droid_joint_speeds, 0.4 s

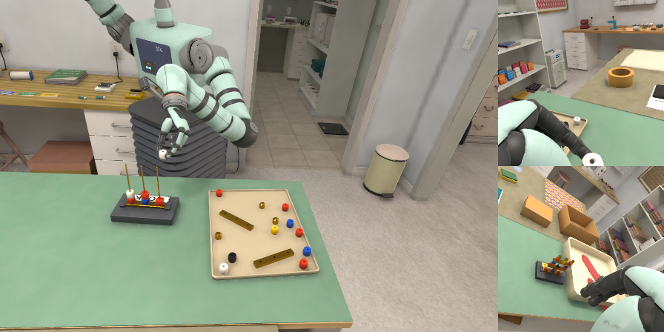R joints 151 47 -86 89 -107 111 -142, 406 4 474, 0 0 -100, 100 0 0, 81, tips 13 -10 103, 18 89 104, 3 90 105. L joints 22 50 12 127 68 -143 162, 475 453 175, 64 -2 -77, -4 -100 0, 7, tips 13 -25 105, 13 -52 106, 6 -37 53. Torso joints 238. Base. Camera 882 935 536, -73 -44 -53, -56 82 9

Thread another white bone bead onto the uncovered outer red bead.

[-0.01, 0.00, 0.00, 0.00, 0.00, 0.00, 0.00, 0.00, 0.000, 0.000, 0.000, 0.000, 0.000, 0.000, 0.000, 0.000, 0.000, 0.04, 0.00, -0.05, -0.05, -0.05, 0.04, -0.02, 1.00, 0.000, 0.000, 0.000, 0.000, 0.000, 0.000, 0.000, 0.000, 0.000, 0.000, 0.000, 0.000, 0.000]
